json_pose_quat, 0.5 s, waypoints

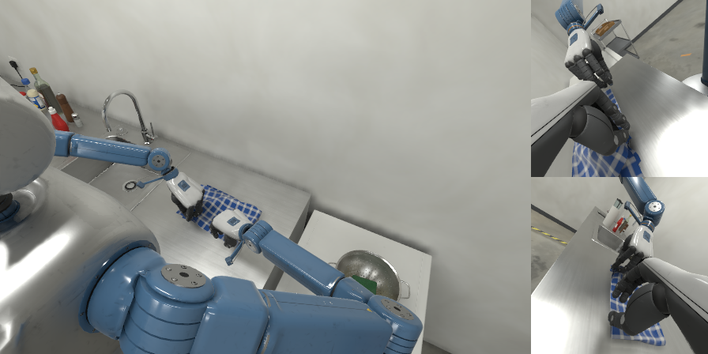R 497 -33 140, 9 25 -96, 33 91 26, 30, tips 21 41 176, 33 92 178, 9 92 178, -14 57 94, -30 56 84. L 532 153 123, -1 -1 -100, 11 99 -1, 0, tips 22 -51 175, 32 -67 177, 4 -63 175, -14 -61 79, -31 -59 72. Camera -10 -437 1149, 63 29 -72, 45 -89 3
{"right": {"position": [0.497, -0.033, 0.140], "rotation": [0.026, 0.171, 0.976, 0.131], "gripper": 0.030, "thumb": [0.021, 0.041, 0.176], "index": [0.033, 0.092, 0.178], "middle": [0.009, 0.092, 0.178], "ring": [-0.014, 0.057, 0.094], "little": [-0.030, 0.056, 0.084]}, "left": {"position": [0.532, 0.153, 0.123], "rotation": [0.005, -0.053, -0.999, 0.004], "gripper": 0.000, "thumb": [0.022, -0.051, 0.175], "index": [0.032, -0.067, 0.177], "middle": [0.004, -0.063, 0.175], "ring": [-0.014, -0.061, 0.079], "little": [-0.031, -0.059, 0.072]}}

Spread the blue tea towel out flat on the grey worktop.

{"right": {"position": [0.498, -0.034, 0.140], "thumb": [0.021, 0.040, 0.176]}, "left": {"position": [0.552, 0.149, 0.110], "thumb": [0.025, -0.077, 0.164], "index": [0.029, -0.054, 0.171], "middle": [0.007, -0.054, 0.169], "little": [-0.030, -0.059, 0.072]}}
